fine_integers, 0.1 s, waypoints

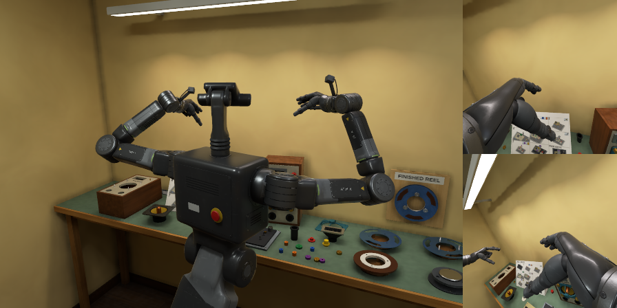R 394 -51 642, -24 89 -40, 87 37 32, 96, tips 15 -12 123, 21 106 124, 4 106 125, -13 107 122, -28 104 102. L 324 426 570, 66 -17 -74, -62 -67 -40, 94, tips 15 8 124, 24 -100 126, 6 -102 125, -10 -40 67, -21 -39 60. Base. Camera -841 -747 836, 74 62 -26, 64 -77 -2
39387,-5137,64164,-9886,-19012,-10402,9600,1495,-1202,12307,2111,10563,12425,395,10632,12533,-1254,10667,12163,-2814,10435,10223,32408,42603,57039,-25309,12052,-10734,9361,1506,792,12431,2354,-9951,12624,583,-10188,12522,-1017,-4016,6657,-2143,-3908,5955,0,0,0

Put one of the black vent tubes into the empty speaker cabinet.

39330,-5131,64208,-9909,-19001,-10377,9600,1492,-1200,12307,2112,10562,12425,393,10631,12533,-1256,10666,12164,-2815,10434,10224,34968,39530,53039,-25247,13601,-9403,8499,1498,675,12409,2384,-10215,12553,583,-9888,12522,-1022,-4026,6632,-2076,-3935,5936,0,0,0
